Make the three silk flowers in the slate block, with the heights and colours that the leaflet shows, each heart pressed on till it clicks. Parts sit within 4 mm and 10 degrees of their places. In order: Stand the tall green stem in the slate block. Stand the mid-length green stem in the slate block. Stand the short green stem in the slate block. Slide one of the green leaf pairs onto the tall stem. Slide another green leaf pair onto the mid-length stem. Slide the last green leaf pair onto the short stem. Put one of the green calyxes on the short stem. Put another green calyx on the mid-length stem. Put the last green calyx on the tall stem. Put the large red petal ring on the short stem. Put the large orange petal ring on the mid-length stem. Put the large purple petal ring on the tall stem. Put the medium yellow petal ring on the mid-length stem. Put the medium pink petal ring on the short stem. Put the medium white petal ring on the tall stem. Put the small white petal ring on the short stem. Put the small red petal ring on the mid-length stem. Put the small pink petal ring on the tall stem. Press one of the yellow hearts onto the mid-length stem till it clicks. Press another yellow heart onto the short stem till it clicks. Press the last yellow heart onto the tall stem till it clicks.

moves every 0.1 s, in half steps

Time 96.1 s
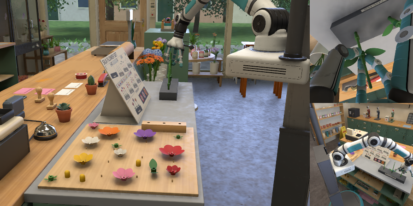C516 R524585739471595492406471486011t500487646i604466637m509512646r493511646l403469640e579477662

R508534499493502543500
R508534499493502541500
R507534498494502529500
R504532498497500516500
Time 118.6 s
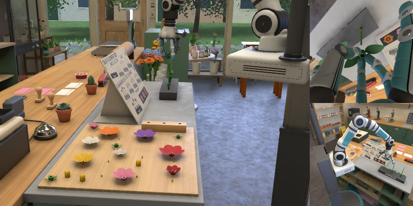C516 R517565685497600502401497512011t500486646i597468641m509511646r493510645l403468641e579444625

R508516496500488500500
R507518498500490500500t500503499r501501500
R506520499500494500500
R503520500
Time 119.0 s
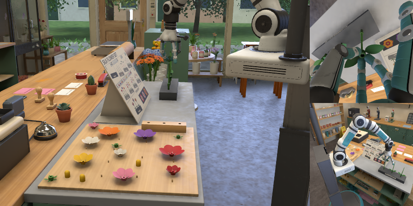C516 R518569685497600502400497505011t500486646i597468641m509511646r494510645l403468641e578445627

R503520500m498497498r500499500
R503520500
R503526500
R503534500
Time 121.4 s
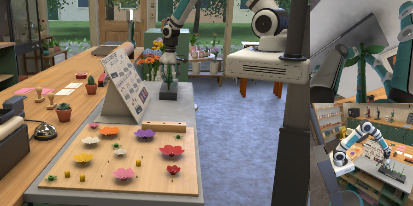C516 R518597685497600502400497505013t500485646i597468641m509513646r493510645l403468641e568457637

Rm501501500
Rt500495500i501500499m503504500r497504500l499500499
Rt500495500i508498495r496505501l492498495
Ri511497492l489497492
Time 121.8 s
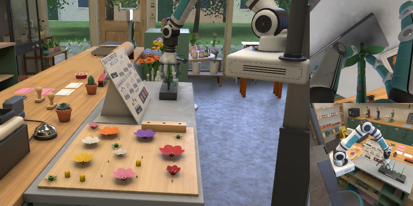C516 R518597685497600502400497505020t500481646i599468640m511515646r491514645l401468640e568457637

Ri512496491r497503501l489497492
Ri508497493l492497493
Ri505498495l494498495
Ri503499497
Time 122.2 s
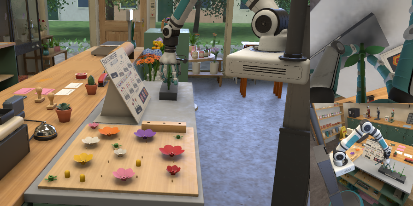C516 R518597685497600502400497505025t500479646i611464631m512517646r488516646l389464631e568457637

hold
hold
R503478500
R503456500
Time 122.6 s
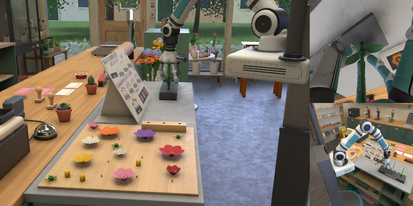C516 R518594685497600502400497505025t500479646i612463629m512517646r488517646l387463629e569456636

R503430500
R503412500
R501406498
R503414497
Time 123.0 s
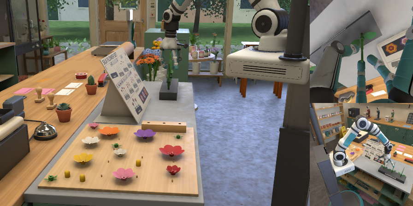C516 R518576685497600502400497505025t500479646i612463629m512517646r488517646l387463629e575448630

R501436486498500499500
R502460476497500497500
R501482467497500495500
R502494466497500495500
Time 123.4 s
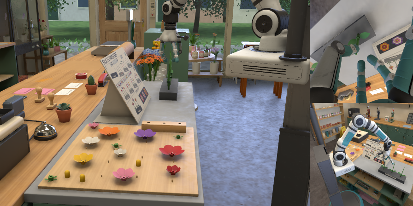C516 R518569679499600501400499505025t500479646i612463629m512517646r488517646l387463629e578444624

R502498478
hold
hold
hold
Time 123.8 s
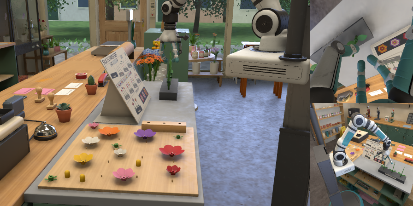C516 R519569678500600500400500505025t500479646i612463629m512517646r488517646l387463629e578443623

hold
Rt500499500r500501500
Rt500490504i497501503m506508504r494508504l504501503
Rt500468507i488504510m519526507r481526507l512504510
Rt500447504i479507515m532544504r468544504l521507514
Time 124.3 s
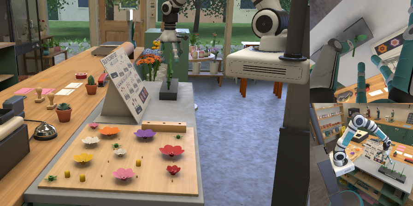C516 R519569678500600500400500505062t500459652i606465635m523531652r477531652l394466635e578444623

Rt500445497i477508514m534547497r466547497l523507514
Rt500461493i483506509m525534493r475534493
Rt500479494l509503504
hold
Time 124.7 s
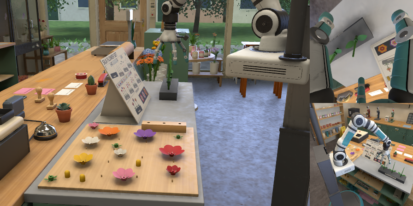C516 R519569678500600500400500505158t500412647i587472646m551570648r449570648l413472646e578444623

hold
Rt500500499
R503494500t500504500i497501500m499499500r501499500l502501500
R504478495500498500500t500507500i494502500m497496500r503496500l505502500
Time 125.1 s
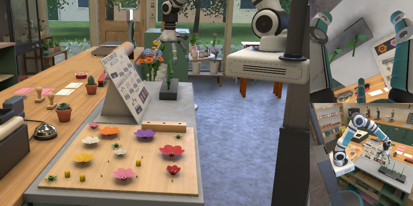C516 R519568677500600500400500505158t500411646i584473646m552572647r448572647l416473647e579443623

R502454488500496500500t500510500i492503500m495493500r505493500l508503500
R502426468500494500500t500511500i491503500m494492500r506492500l509503500
R503406448500492500500t500509500i490503500m493491500r506492500l510503500
R504400426500488500500t500507500i490503500m493491500r506492500l510503500
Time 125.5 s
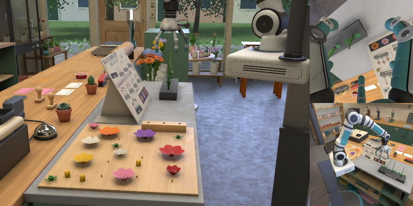C516 R519554671500600500400500501139t500423647i574476647m546563647r454563647l426476647e585438615

R502404412498486499500t500505500i489503500m493491500r506491500l510503500
R501412400498486499500t500505500i489503500m494491500r506491500l511503500
R502420396498484499500t500506500i489504500m494491500r507491500l511503500
R503430389497482500500t500507500i489504500m493491500r507491500l511503500
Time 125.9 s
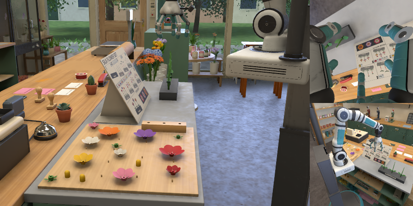C516 R519533647500600501401500488114t500431647i560481647m537551647r462551647l440480647e598431601

R502436386497480500500t500508500i489504500m493491500r507491500l511504500
R503442382498480499500t500508500i489504500m493491500r507491500l511504500
R503450379498480499500t500509500i489504500m493490500r507491500l511504500
R503460376497478500500t500509500i489504500m493490500r507491500l511504500
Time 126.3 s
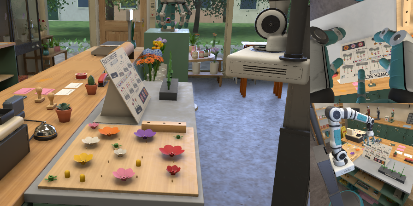C516 R519521621500600501404500473090t500441647i547485647m529540647r470541647l453485647e611430592

R503468373497476500500t500509500i489503500m493490500r507490500l511504500
R502478370497476500500t500509500i488503500m493490500r507490500l512504500
R502488370497478500500t500510500i488503500m493490500r507490500l512504500
R502502370498478499500t500511500i489504500m493490500r507490500l512504500
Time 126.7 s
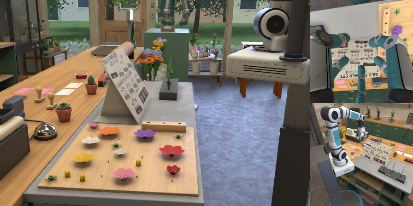C516 R519518593500600501410500457063t500453647i534489647m521528647r479530647l466489647e618430591

R502516370498476499500t500511500i489504500m493490500r507490500l511504500
R501534375497476500500t500511500i489504500m493491500r507490500l511503500
R502550380497476500500t500511500i495502500m496495500r504495500l506502500
R501566388497476500500t500512499i495502499m497496499r504495499l505501499
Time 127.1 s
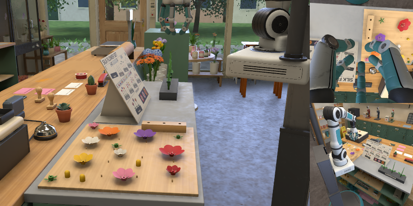C516 R519526566500600501419501442039t500467647i524493647m514519647r485520647l477493647e613430591

R501580398497478500500t500512499r502497499
R501594410497478500500t500503498i493502497m496494497r504494497l507502497
R502606422497478500500t500511494i480506489m488483489r512483489l520507489
R503616436497480500500t500501501i500500501m500500501r500500501l500500501
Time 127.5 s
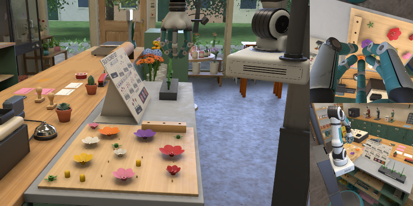C516 R519547547500600501429501429015t500478643i512496641m507510642r493510642l488496642e600431585

R503620446497482500500i505498503r497504503l495498503
R501624457497482500500t500498504l490497505
R502628466499482502500t500504498i496501497m497497497r503496497l504502497
R502632476499484502500t500502500i502499500m501502500r499502500l498500500
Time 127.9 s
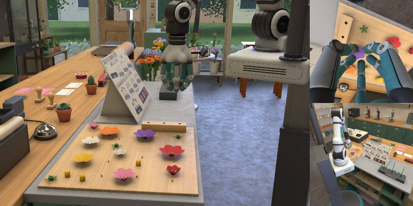C516 R519570539500600501438501421025t500478646i519494646m511516646r489516646l481494646e583437574

R502632481499486502500i502499501l498499501
R502626488499488502500
R502614494499490502500m502502501
R503586500
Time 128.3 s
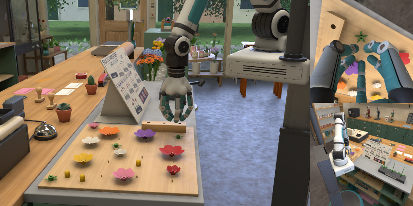C516 R519599536500600501446501416027t500478646i520493646m512517646r487518646l480493646e567448564

R503554500499496502500
R502524501
R503508503
hold
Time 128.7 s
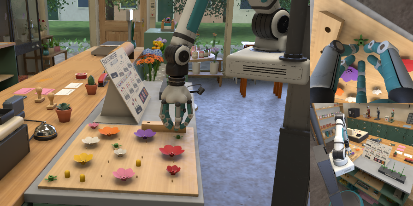C516 R519605536500600500447500415028t500478646i521493646m513518646r487518646l480493647e562453561

hold
R506502502
R509504505
R512508507
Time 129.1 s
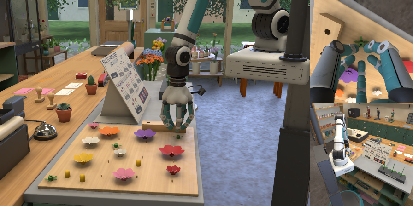C516 R520605536500600500447500415028t500478646i521493646m513518646r487518646l480493647e562453561

R513510506
R512512504
R507514503
R505522504
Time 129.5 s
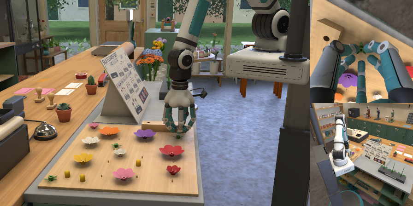C516 R522609537500600500447500415028t500478646i521493646m513518646r487518646l480493647e561454560

R502530501
R502528501
R502520501
R502508501
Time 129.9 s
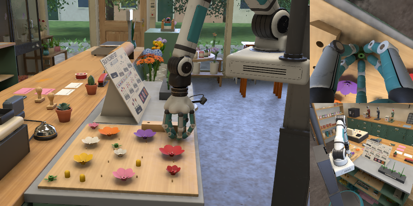C516 R522614537500600500447500415028t500478646i521493646m513518646r487518646l480493647e558458558

R503502503
hold
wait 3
Rt500503500i497501500m498498500r501498500l503501500
Rt500505500i496502500m497497500r502497500l505502500
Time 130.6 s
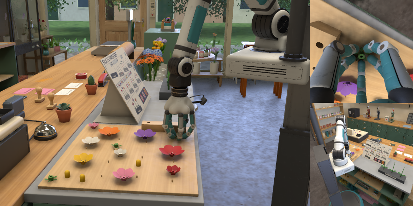C516 R522614537500600500447500415026t500480647i520493647m512517646r488517646l480493647e557458558

Ri496502500m497496500
Rt500505500i495502500m497496500r502496500l505502500
Rt500505500i495501500m498496500r502496500l505502500
Rt500505500i495501500m497496500r502497500l505502500
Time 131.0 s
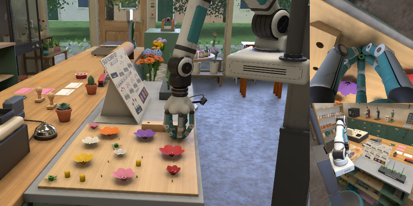C516 R522614537500600500447500415015t500486647i515495647m509513647r490513646l485495647e557458558

Rt500505500i495502500m497496500r503496500l506502499
Ri495502500m497496500l507502499
Rt500500499i494502499m497495499r503496500l507502499
Rt500504498i495501497m498496497r502498498l505501497
Rt500507496i491503494m495493494r505494495l509503494
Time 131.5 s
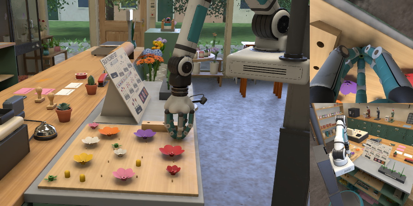C516 R522614537500600500447500415011t500487647i513496648m508511648r492511648l488496649e558458558

Rt500508496i491503494l510503493
hold
Rl509502495
Rt500506497m495493496r504494496
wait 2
R502480501
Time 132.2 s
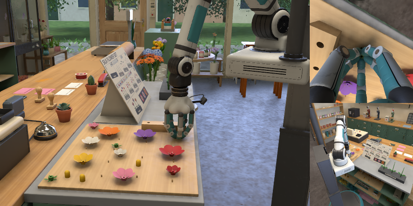C516 R522614537500600500447500415010t500488647i512496647m507511647r492511646l488497647e558458558

R502458501500502500500
R502442510500504500500
R501434524500506500500
R500428554500512500500
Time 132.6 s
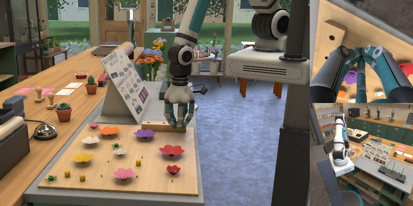C516 R522603540500600500445500417010t500488647i512496647m507511647r492511646l488497647e564450563

R499430584500518500500
R499438605500524500500
R498444614500528500500
R497450618501530498500
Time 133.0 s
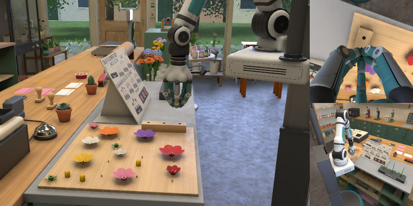C516 R521589560500600499431499427010t500488647i512496647m507511647r492511646l488497647e573440578

R497456621501534498500
R498462622501536498500
R498464622503538500500
R498464622503540500500
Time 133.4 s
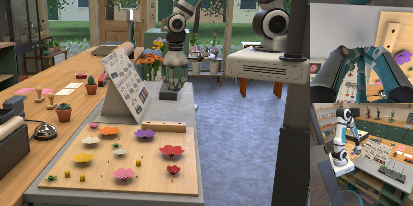C516 R520581586500600499415500448010t500488647i512496647m507511647r492511646l488497647e581436590

R499466625503542500500
R497468627503542500500
R497470627503542500500
R497472627503542500500
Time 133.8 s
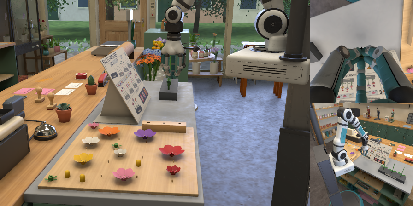C516 R520574613500600499403500477010t500488647i512497647m507511647r492511646l488497647e585434598

R497474627501542498500
R497474627501542498500
R497476627503540500500
R497478627503536500500
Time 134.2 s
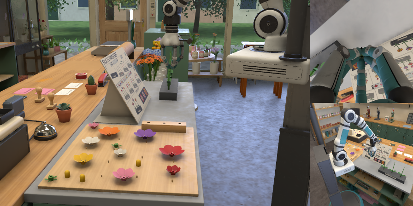C516 R519568640500600499400500507010t500488647i512497647m507511647r492511646l488497647e585436606

R497480627502534501500
R498480630502532501500
R499482628503528500500
R499488618503522500500
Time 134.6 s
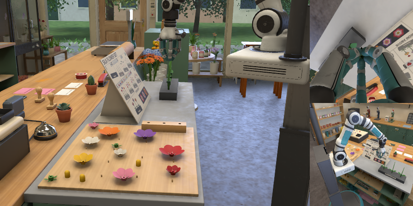C516 R518564668500600499405500531010t500488647i512496647m507511647r492511646l488497647e581440617

R499492605503518500500
R499498577500512500500
R501504547500506500500
R501504521
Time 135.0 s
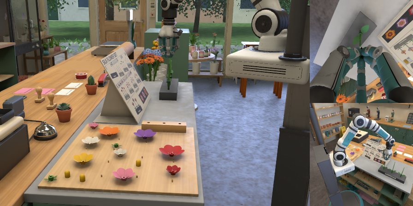C516 R518564685500600499408501540010t500488647i512496647m507511647r492511646l488497647e578445626

hold
hold
Ri491502495m496493496l509501496
hold
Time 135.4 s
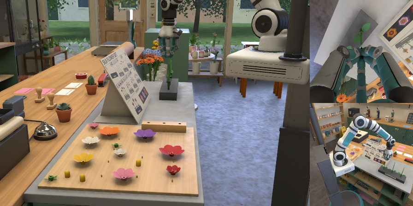C516 R517564686500600499408500540010t500488647i512496647m507511647r492511646l488497647e578445627

R505504497
R509512492
R510518490
R508520491
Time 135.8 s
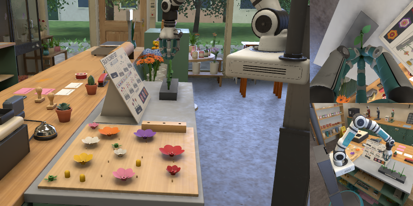C516 R519567685500600500408500540010t500488647i512496647m507511647r492511646l489497647e578445627

R504518495
R503516500
R503514500
R503512500
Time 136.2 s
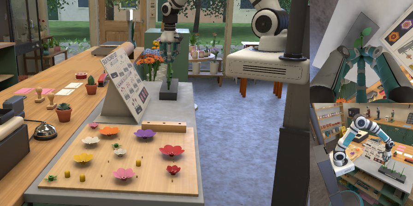C516 R519571684500600500408500540010t500488647i512496647m507511647r492511646l489497647e577446628

R503516500
R503522500
R503526500
R503528500
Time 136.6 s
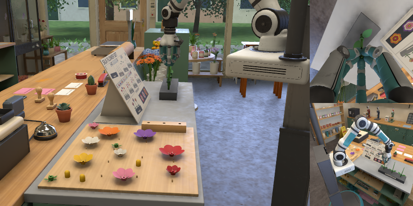C516 R519575684500600499408500540010t500488647i512496647m507511647r492511646l489497647e575448629

R503528500
R501524498
R501518498
R503512500
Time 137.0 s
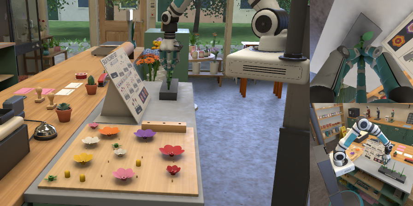C516 R519581684500600500408500540010t500488647i512496647m507511647r492511646l489497647e573450631

hold
hold
hold
Rt500503499i495501498m498497498r502497498l505500498
Rt500499500i499500500m500499500r500499500l501500500
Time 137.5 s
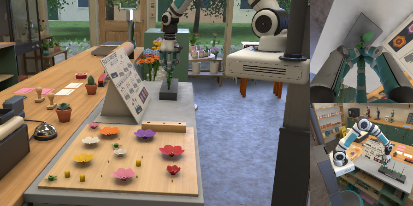C516 R519582684500600500408500540010t500488647i512496647m508511647r492511646l488496647e573451632

Ri501500500m500501500r500501500l499500500
Rm501501500r499501500
Rt500500499i501500499l499500499
Rt500499500m501501500r499501500
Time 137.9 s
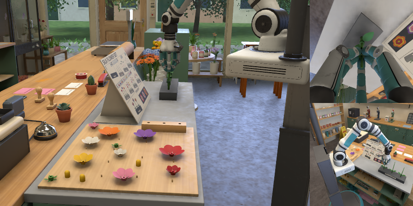C516 R519582684500600500408500540013t500486647i513496647m509512647r491512647l487496648e573451632

Rt500494500i505498500m503504500r497504500l495498500
Rt500492500i508497500m505506500r495507500l490496500
Rm504505500r496506500l492497500
Ri504499500r498503501l495498500
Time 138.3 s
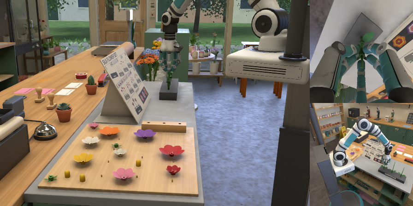C516 R519582684500600500408500540024t500480647i518494647m511516647r488516646l481494647e573451632

Rr500501501l499500500
Rr501500500
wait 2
R501478498
R501456498
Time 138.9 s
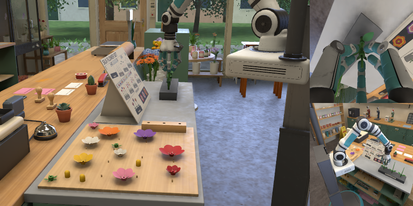C516 R519580684500600500408500540028t500478647i521494647m513518647r488518647l479493647e574450631

R503440500
R503436497
R500448484
R495468465500498500500
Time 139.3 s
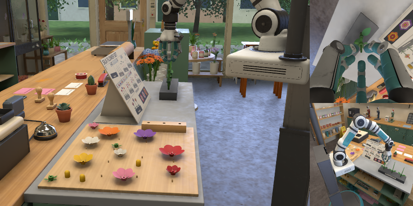C516 R519568683500600500408500540028t500478647i521494647m513518647r488518647l479493647e578445626

R487486433500492500500
R482498405500488500500
R478506387500484500500
R478510379500482500500
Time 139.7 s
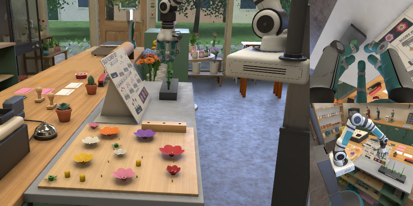C516 R515567664500600500405500532028t500478647i521494647m513518647r488518647l479493647e579441617

R476516377500480500500
R476518377497478500500
R475520379497476500500
R476522380499474502500
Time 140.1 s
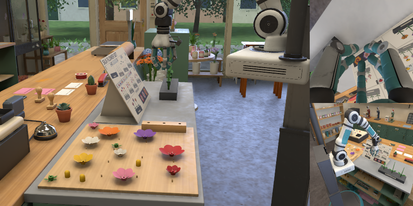C516 R509571637501600500401500516028t500478647i521494647m513518647r488518647l479493647e577439607

R476524380499472502500
R473522380497472500500
R473524380497470500500
R472526382499470502500
